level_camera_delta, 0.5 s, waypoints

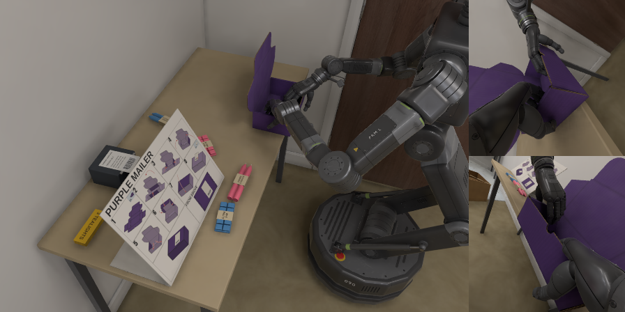R 269 985 1242, -22 97 -14, -88 -26 -39, 77, tips 15 1 124, 20 92 125, 4 95 124, -13 93 121, -28 94 107. L 151 948 1116, -41 88 26, -33 12 -94, 38, tips 15 -24 124, 21 -79 125, 4 -75 125, -12 -74 122, -28 -76 109. Base. Camera 1769, 1 71 70, 100 -1 0

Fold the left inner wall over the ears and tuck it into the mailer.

R507515500501499494485t500500500i501500500m500479501r500500501l500500500 L497517494493500502472t501488498i500510499m500508499r500505500l501505500 B500500500
